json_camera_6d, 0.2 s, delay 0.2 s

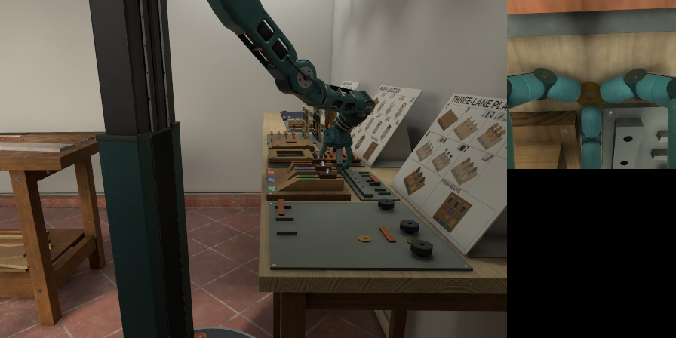R 278 13 1183, 2 96 26, 83 13 -54, 20, tips 0 -19 136, 15 9 136, -15 9 136. Base. Camera 321, -1 -96 -26
{"arm": {"position": [0.278, 0.013, 1.183], "rotation": [0.556, -0.229, 0.799, 0.831, 0.133, -0.540], "gripper": 0.020, "thumb": [0.000, -0.019, 0.136], "index": [0.015, 0.009, 0.136], "middle": [-0.015, 0.009, 0.136]}, "base": [0.000, 0.000, 0.000]}

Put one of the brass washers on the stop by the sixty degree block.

{"arm": {"position": [0.277, -0.019, 1.174], "rotation": [0.631, -0.213, 0.746, 0.776, 0.159, -0.610], "gripper": 0.005, "thumb": [0.000, -0.018, 0.135], "index": [0.012, 0.006, 0.134], "middle": [-0.012, 0.007, 0.134]}, "base": [0.000, 0.000, 0.001]}
